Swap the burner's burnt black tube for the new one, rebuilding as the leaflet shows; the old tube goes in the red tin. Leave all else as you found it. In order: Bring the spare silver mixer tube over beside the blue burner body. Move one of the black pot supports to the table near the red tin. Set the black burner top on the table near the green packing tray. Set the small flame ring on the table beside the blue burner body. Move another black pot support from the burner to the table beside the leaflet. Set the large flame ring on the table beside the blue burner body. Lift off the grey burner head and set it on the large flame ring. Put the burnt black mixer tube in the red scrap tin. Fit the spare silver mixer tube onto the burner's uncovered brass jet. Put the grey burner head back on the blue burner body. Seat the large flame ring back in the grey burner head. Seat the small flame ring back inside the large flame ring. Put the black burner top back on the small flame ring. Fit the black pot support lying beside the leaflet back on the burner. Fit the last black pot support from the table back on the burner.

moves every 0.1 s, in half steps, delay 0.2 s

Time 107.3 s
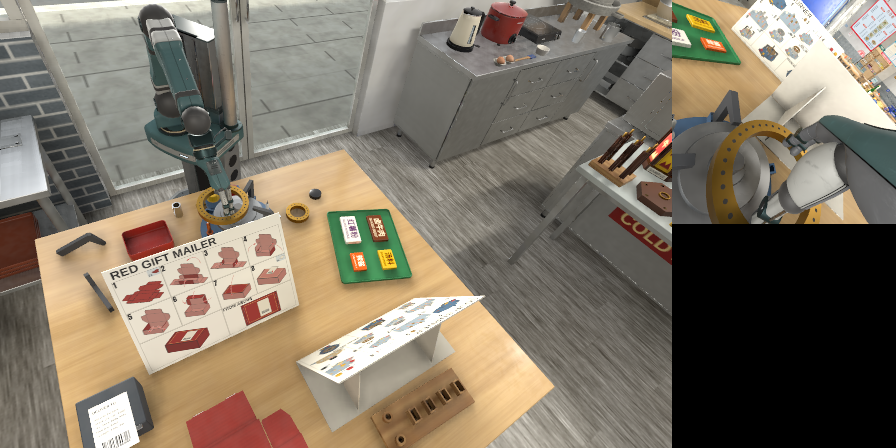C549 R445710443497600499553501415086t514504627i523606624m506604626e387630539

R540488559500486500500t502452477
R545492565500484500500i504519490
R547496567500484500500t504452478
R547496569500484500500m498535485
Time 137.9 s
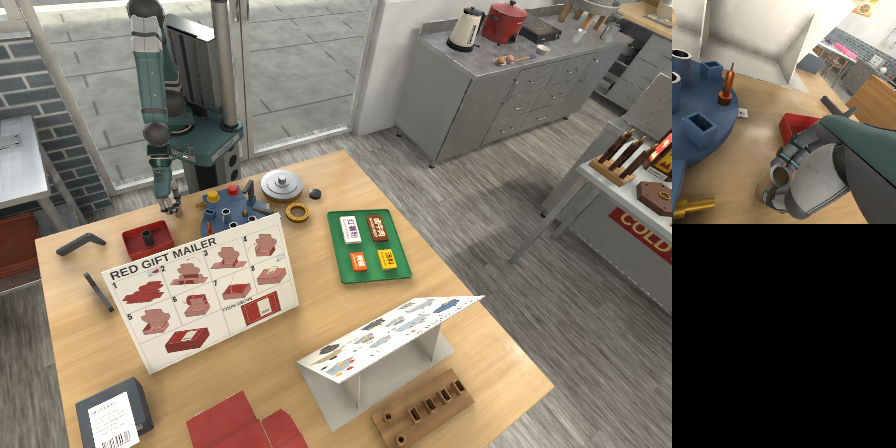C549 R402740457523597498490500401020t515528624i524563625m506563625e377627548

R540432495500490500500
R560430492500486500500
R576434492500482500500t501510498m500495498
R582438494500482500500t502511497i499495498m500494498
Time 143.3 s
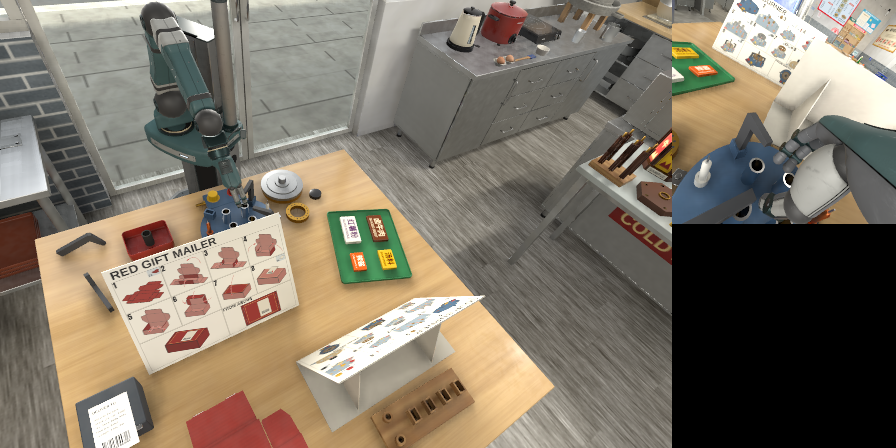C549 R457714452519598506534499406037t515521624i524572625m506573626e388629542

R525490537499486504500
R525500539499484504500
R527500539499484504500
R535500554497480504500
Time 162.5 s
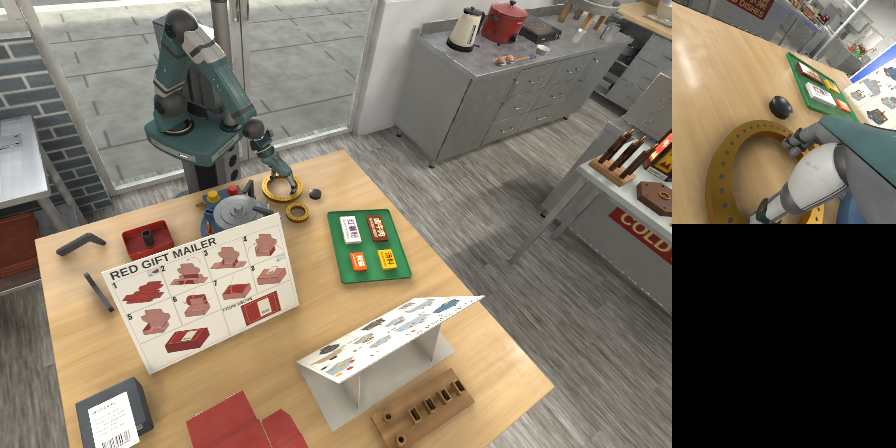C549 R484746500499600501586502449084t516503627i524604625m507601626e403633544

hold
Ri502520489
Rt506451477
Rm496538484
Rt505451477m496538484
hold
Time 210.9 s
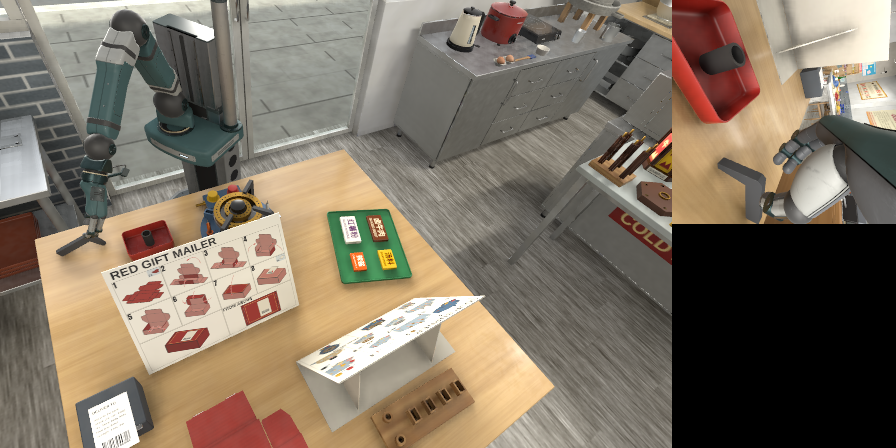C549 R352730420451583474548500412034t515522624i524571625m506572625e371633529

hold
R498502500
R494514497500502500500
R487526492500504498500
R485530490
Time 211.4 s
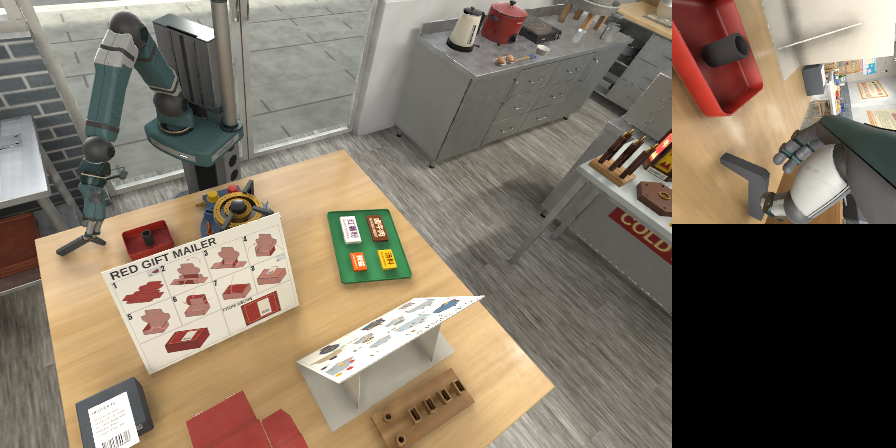C549 R351731420451583474548501412034t515522624i524571625m506572625e370633528

R485528492500504500500
R485526492
R485522492
R490512497
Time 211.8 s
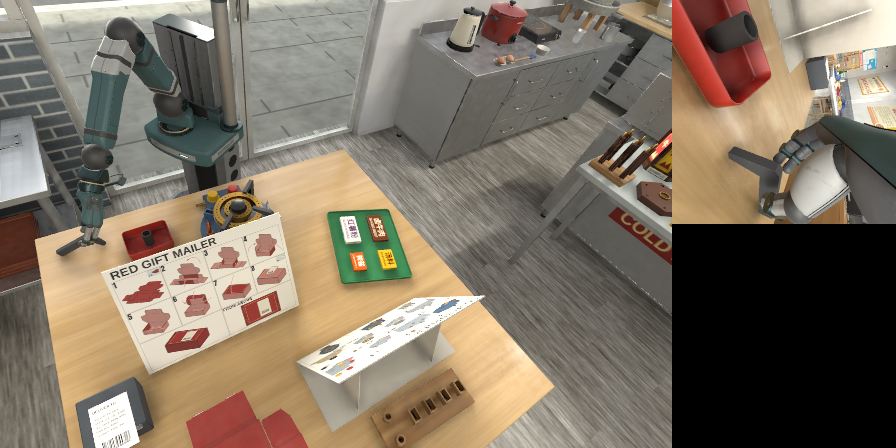C549 R348737418451583475545500411034t515522624i524571625m506572625e369636523

R496504501
hold
Rt500504501i500495500m500495500
hold
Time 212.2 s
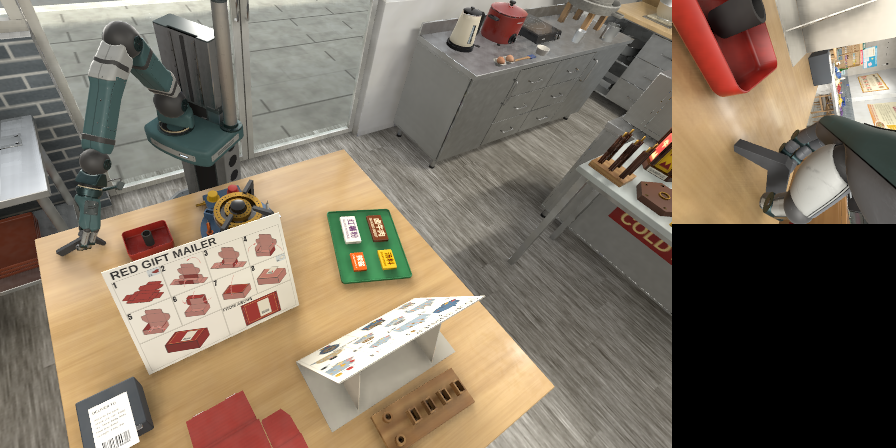C549 R346740417450583476545500410034t515522624i524571625m506572625e368637520

Ri500495500m500495500
Rt500505500i500495500m500495500
Rt500506500i500495500m500495500
Ri500495500m500495500
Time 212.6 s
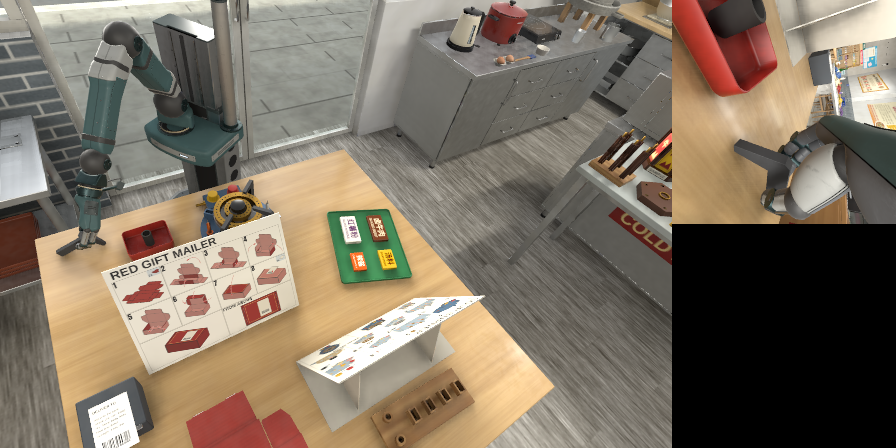C549 R346740417450583476545500411025t515526625i524566625m506566625e368637520

Rt500505500i500494500m500495500
Rt500505500i500494500m500495500
Rt500505500i500494500m500495500
Rt500506500i500500499m500495500
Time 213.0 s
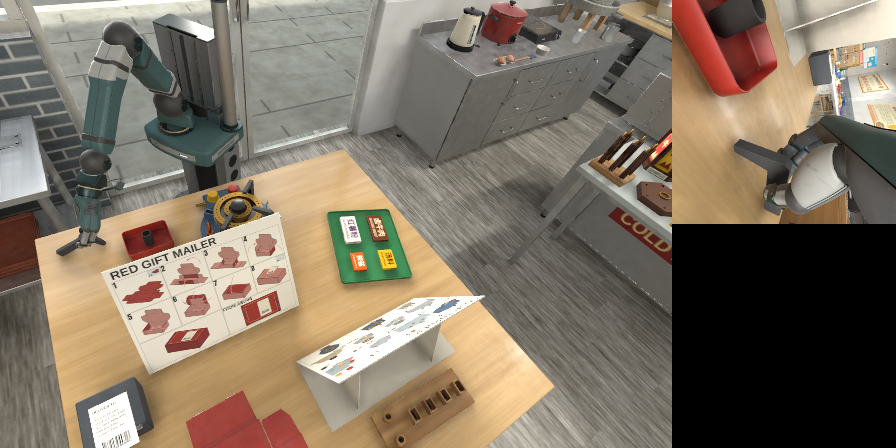C549 R346740417450583476545500411013t515532625i524560626m506560625e368637520

Rt500503499i499498499m500499499
Rt501512496i498493498m500496498
Rt502521492i498488496m500491495
Rt503526488i497485494m499487493
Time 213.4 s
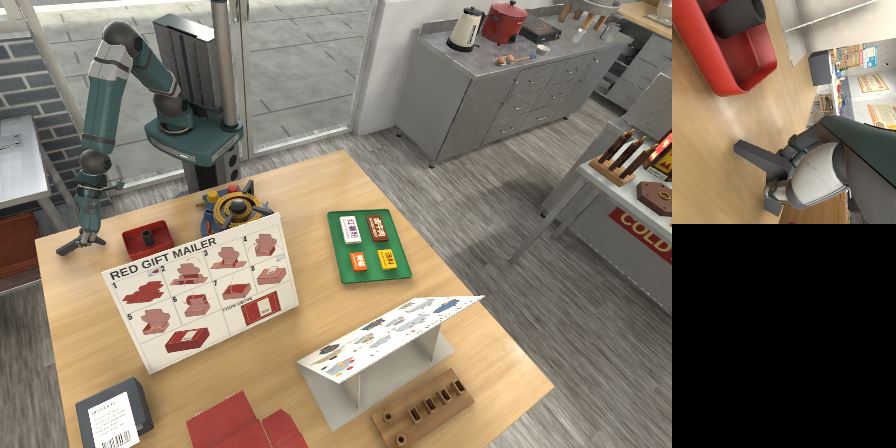C549 R346740417450583476545500411009t515534625i524559625m506558626e368637520

Rt502525489
Rt503526489
hold
hold
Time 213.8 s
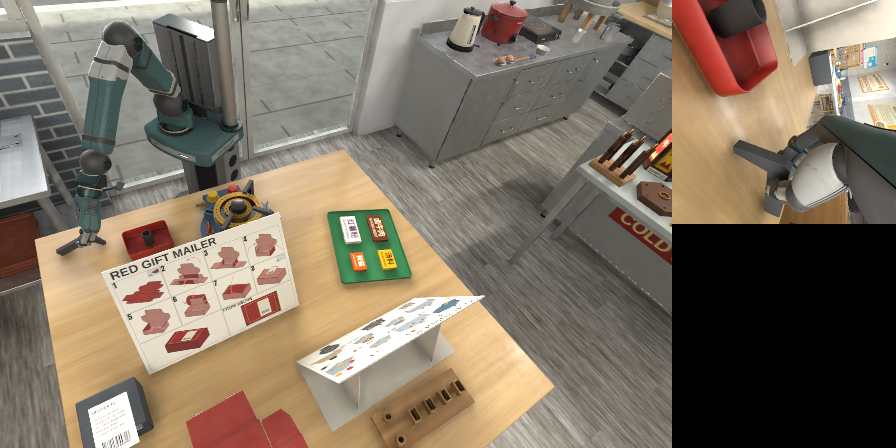C549 R346740417450583476545501411006t515536624i523557625m506557625e368637520

R500476500
R504454503500502498500
R522442517501506490500
R540442531501512480500
R556448541503516473500
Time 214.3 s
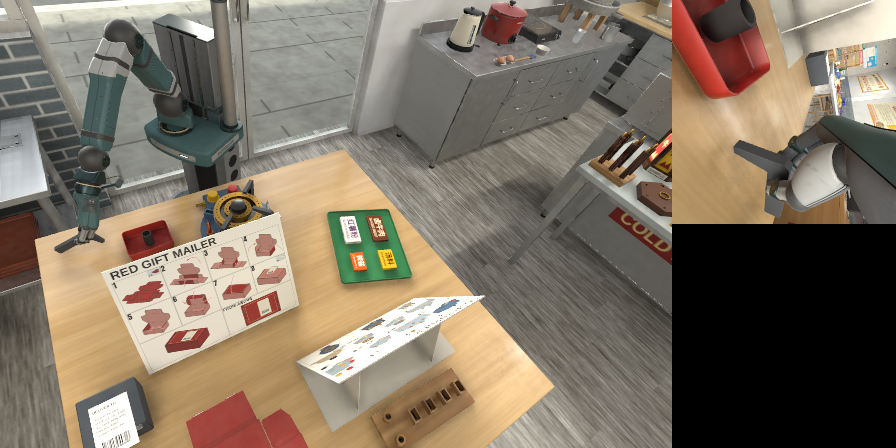C549 R346736417451584476544500410006t515536624i523557625m506557625e368636523

R564458546504518471500
R566464546506518469500
R570468543508518469500
R572472539508518469500
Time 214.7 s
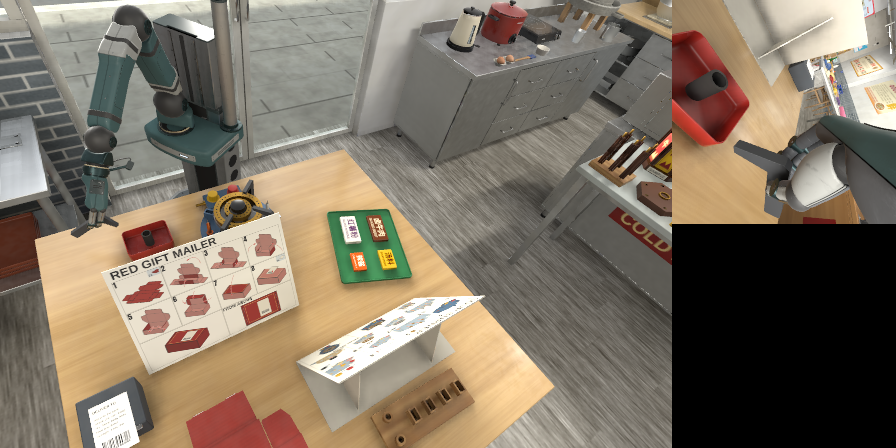C549 R358725426464592482534495406006t515536624i523557625m506557625e372630535

R575476535508520471500
R577480531510520470500
R578482528512520470500
R580482526512520470500
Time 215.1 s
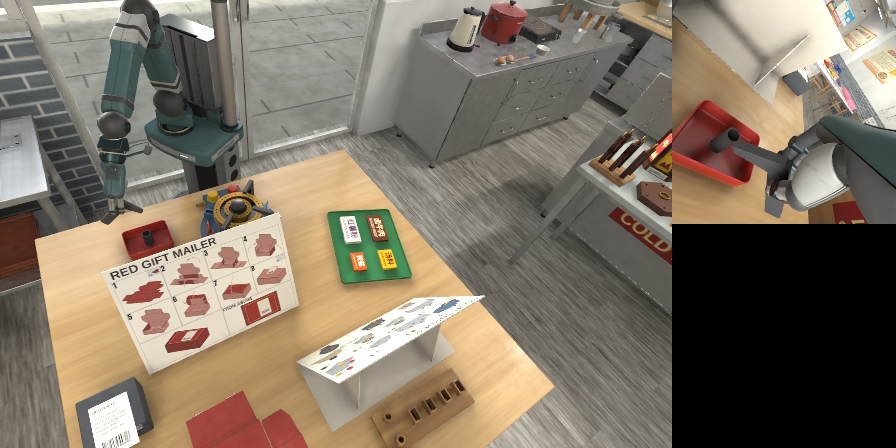C549 R374719435484598491519494402006t515536624i523557625m506557625e375628545

R582482526513520472500
R582484528513520472500
R584484528515522474500
R586488525515522474500
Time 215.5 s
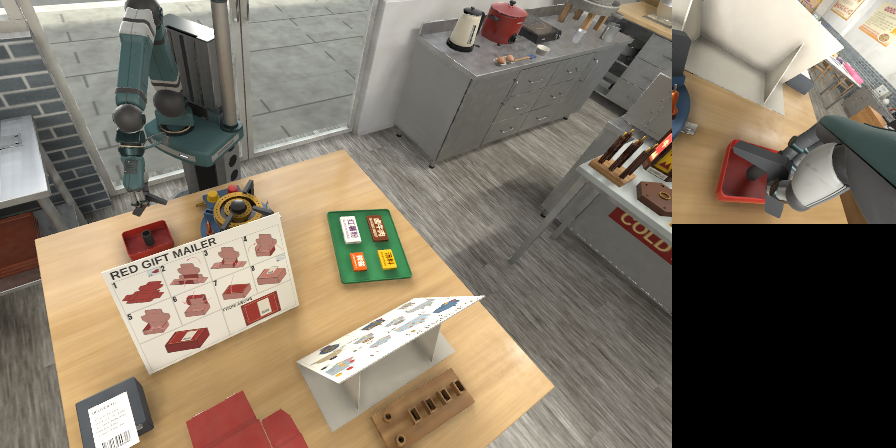C549 R391716441505600501503501400006t515536624i523557625m506557625e376627549

R589492519515522476500
R590496513517522478500
R590502509517524478500
R589506505518524480500
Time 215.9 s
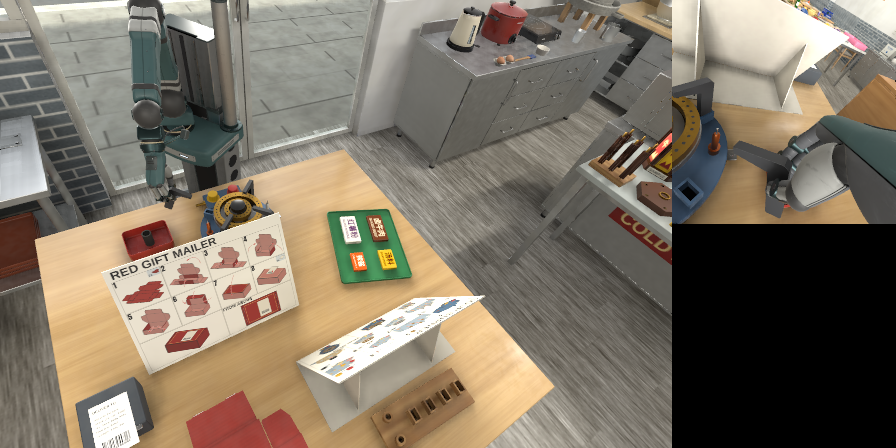C549 R409713446524597509488512401006t515536624i523557625m506557625e377627550

R585510505518522482500
R559516503511516489500
R529520502505508493500
R510514503
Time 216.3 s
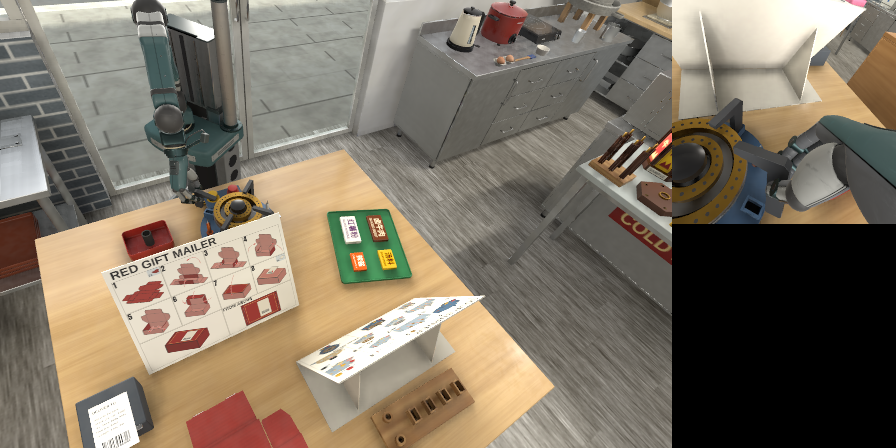C549 R428715448540590516474528407006t515536624i523557625m506557625e381628544

R504504501
hold
hold
R502502498498498500500t503525490i498486495
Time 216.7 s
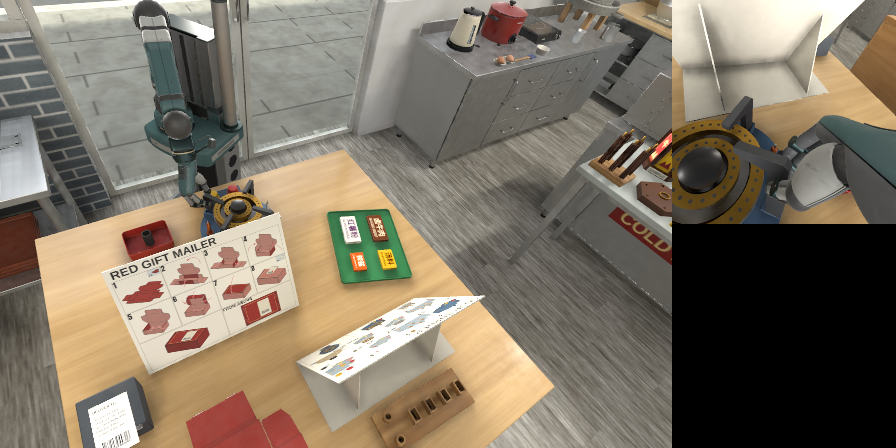C549 R432718448543589516472531409006t515536624i523557625m506557625e383629542

R505506495498496500500
R503508496
R500506498500498500500
R498504498
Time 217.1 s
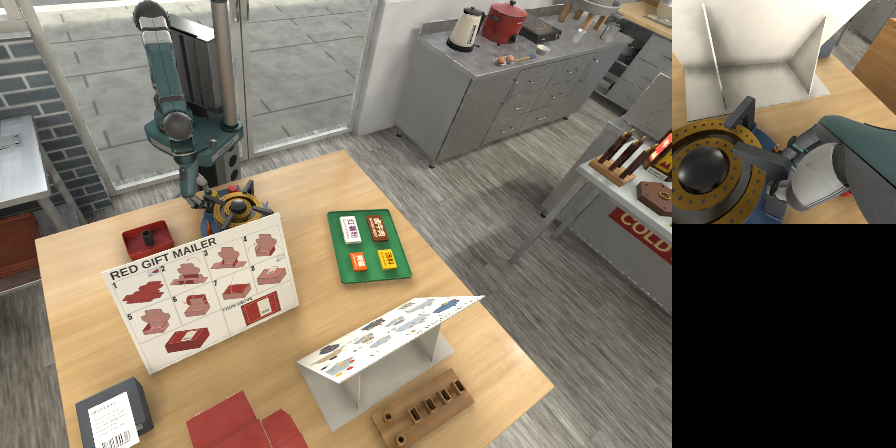C549 R433719447543589516473530408006t515536624i524557626m506557625e383629541

R499504494
R499502492500500500500
R497500492
hold
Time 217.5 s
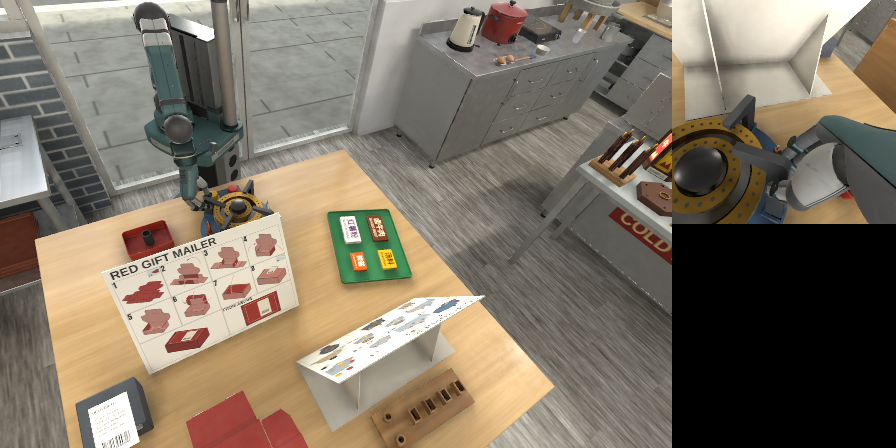C549 R433720446542589517473530408006t515536624i524557626m506557625e384629540

R498498500498500500500
R497498510487498496500
R494498519477496493500
R493498523473496491500
